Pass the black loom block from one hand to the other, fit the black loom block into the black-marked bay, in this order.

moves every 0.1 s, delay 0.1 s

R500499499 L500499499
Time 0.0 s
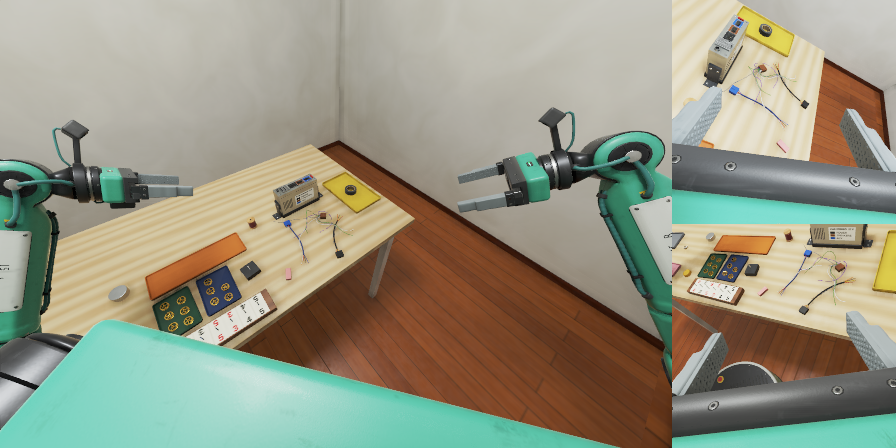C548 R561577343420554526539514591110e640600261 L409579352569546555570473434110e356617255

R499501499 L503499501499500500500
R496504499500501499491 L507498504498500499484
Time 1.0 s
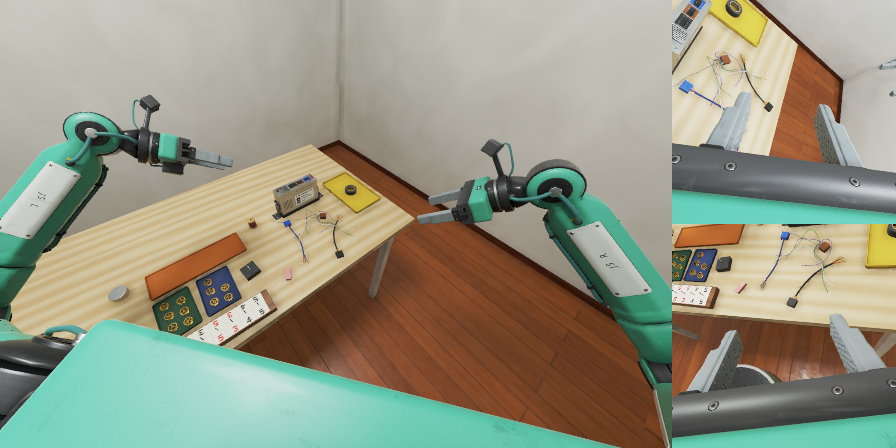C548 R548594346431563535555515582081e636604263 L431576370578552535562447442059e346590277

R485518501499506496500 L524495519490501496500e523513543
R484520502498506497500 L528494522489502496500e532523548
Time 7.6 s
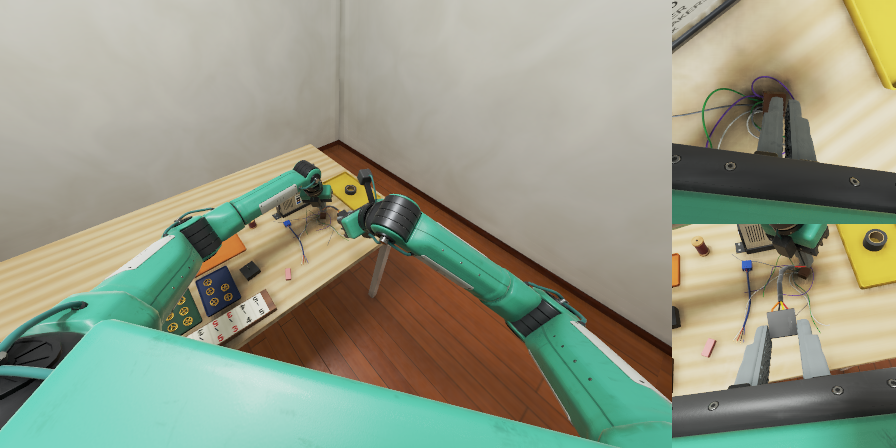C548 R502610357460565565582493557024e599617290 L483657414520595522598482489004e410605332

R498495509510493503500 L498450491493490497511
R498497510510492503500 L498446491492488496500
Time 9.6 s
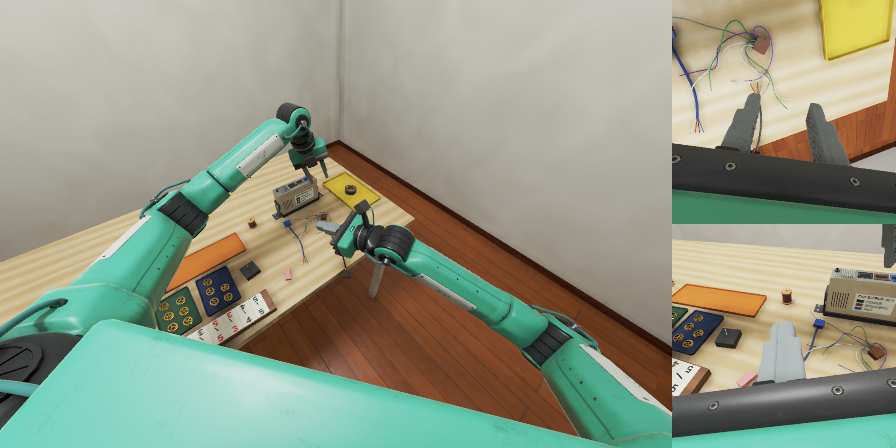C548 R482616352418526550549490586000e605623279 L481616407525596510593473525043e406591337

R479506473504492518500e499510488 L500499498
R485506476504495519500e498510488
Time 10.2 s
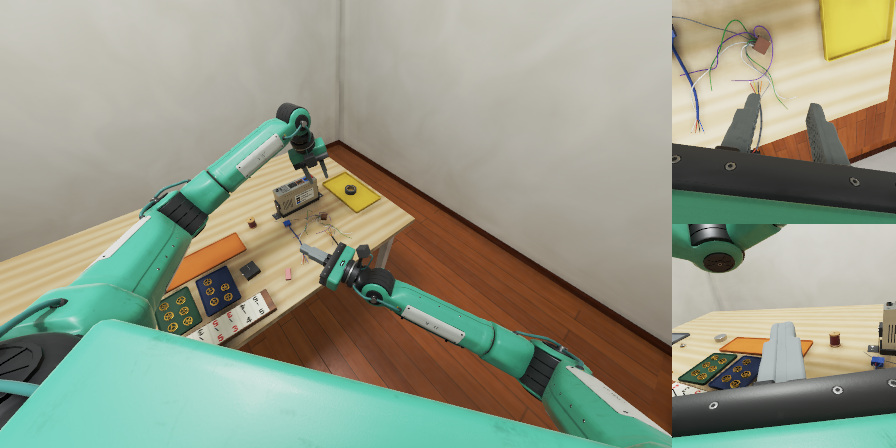C548 R474621339413485547547502588000e603632269 L481616407525596510593473525043e406591337

R516521498499518513500e497509487
R521527499498521510500e496509486
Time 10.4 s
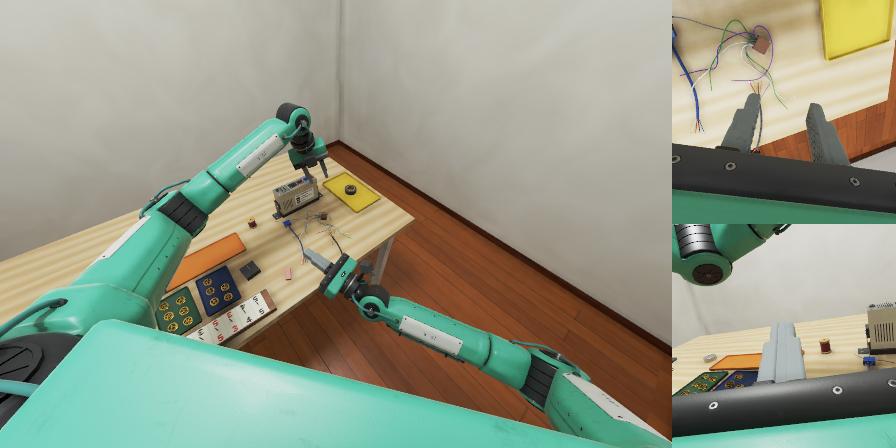C548 R477626338422475557558508581000e602635266 L481616407525596510593473525043e406591337

R526533499496523506500e496510485
R529539498495524503500e496509485
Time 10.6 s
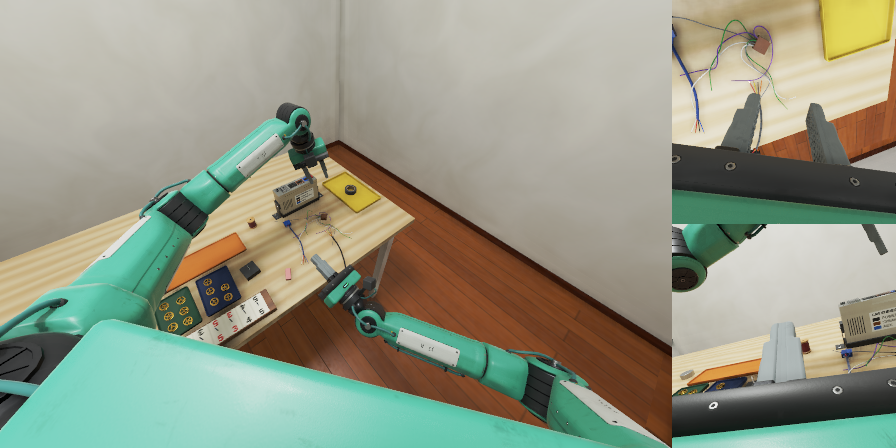C548 R482633338434472570570513571000e602637262 L481616407525596510593473525043e406591337

R530541496494524499500e495509485
R530542493492523496500e495508486
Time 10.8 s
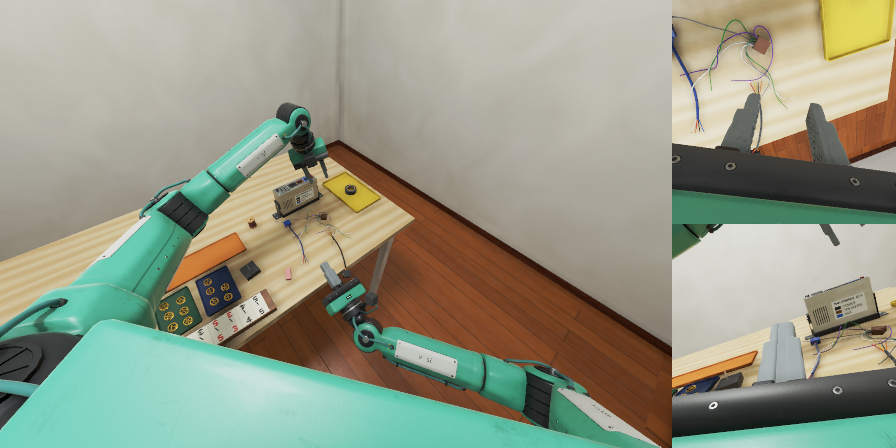C548 R489642338449475582581517556000e601639259 L481616407525596510593473525043e406591337

R529541490492521495500e495507487
R527538488493519494500e495506489
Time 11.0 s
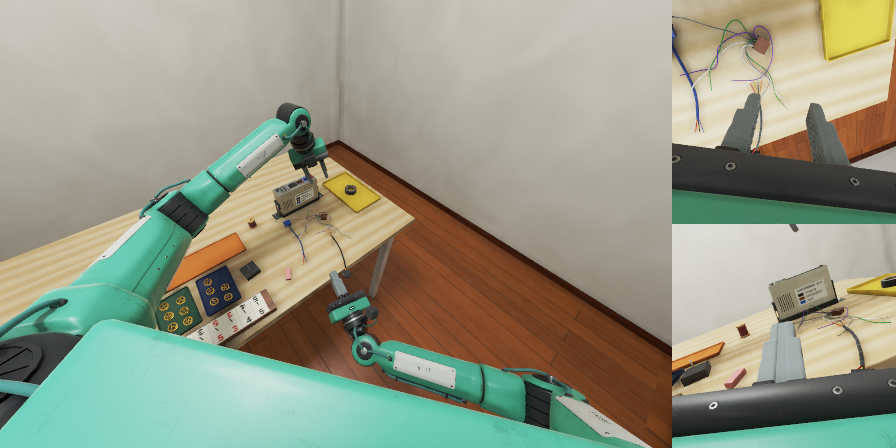C548 R495652336463483591590517540000e601640256 L481616407525596510593473525043e406591337

R524534486493516493500e496506491
R520527487493513493500e497505492
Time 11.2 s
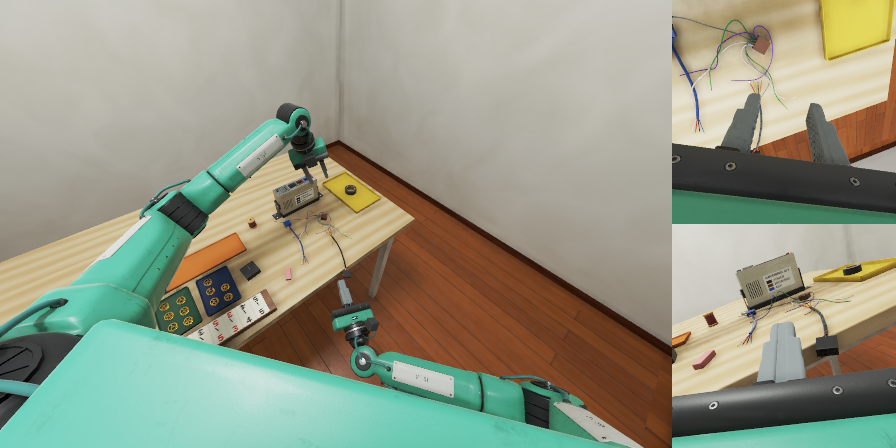C548 R501661333475489596595513527000e600642253 L481616407525596510593473525043e406591337

R516521489494511495500e497503494
R511515491496507496500e497502496
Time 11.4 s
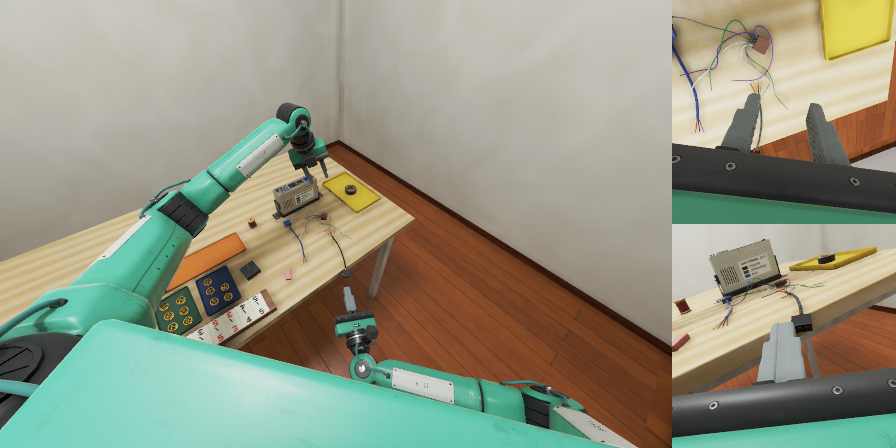C548 R505666330483495598598510517000e600643251 L481616407525596510593473525043e406591337

R506508495498504497500e499501498
R502502498
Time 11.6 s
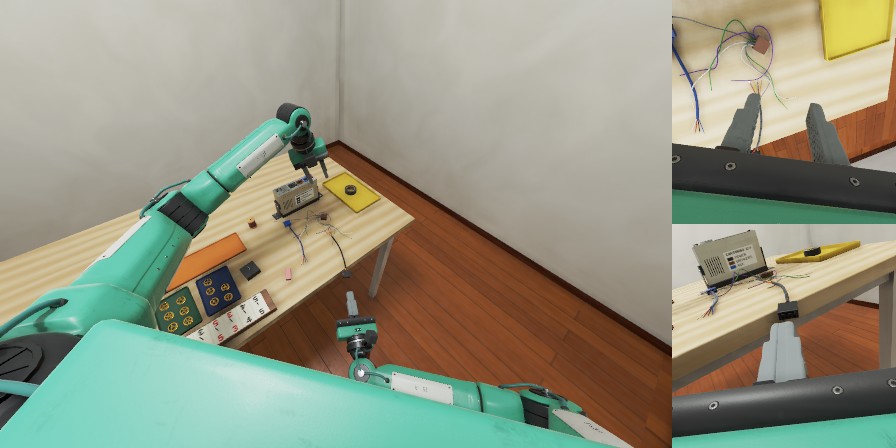C548 R507669329488498599599507513000e599643250 L481616407525596510593473525043e406591337

R500499499
hold
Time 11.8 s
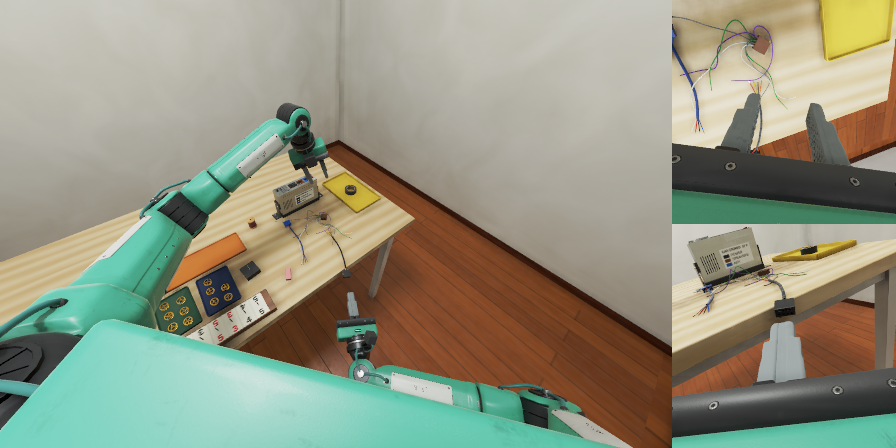C548 R508670329489499599599506512000e599643250 L481616407525596510593473525043e406591337

hold
R500499501500500501536
R500499504
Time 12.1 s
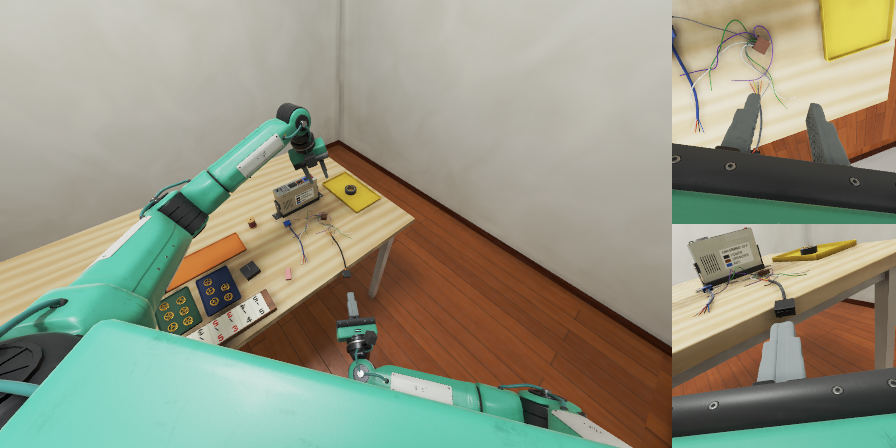C548 R508670329489499599599507512000e599643250 L481616407525596510593473525043e406591337

R499500508501500500500
R499501511501500500500
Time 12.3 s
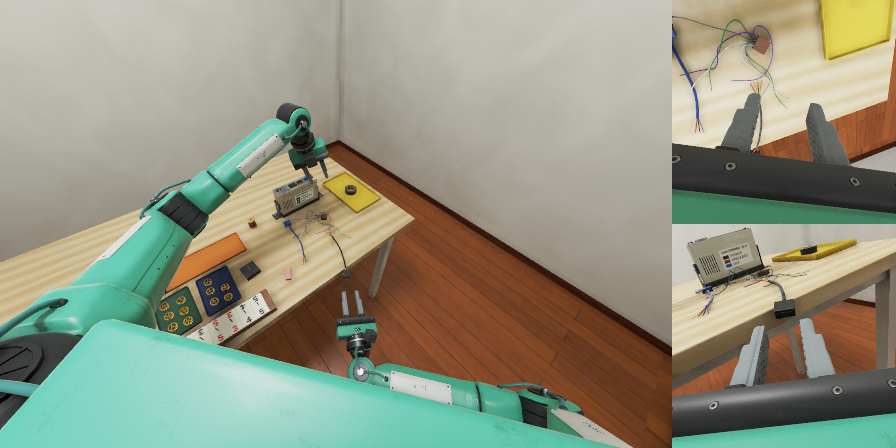C548 R508670330489499599599507511036e599643250 L481616407525596510593473525043e406591337

R498501515501500501500
R498501517501500501500
